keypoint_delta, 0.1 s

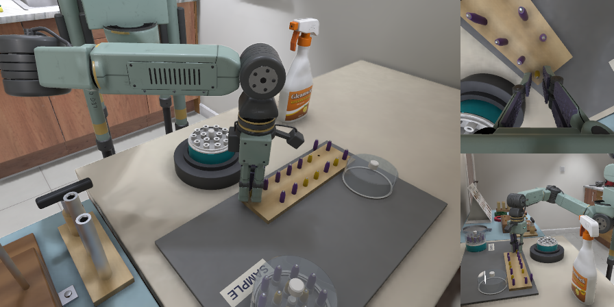R 51 414 440, 0 100 0, -7 0 -100, 21. Base. Camera 456, 1 60 80, 100 -2 0

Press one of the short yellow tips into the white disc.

R500501500 B500500500
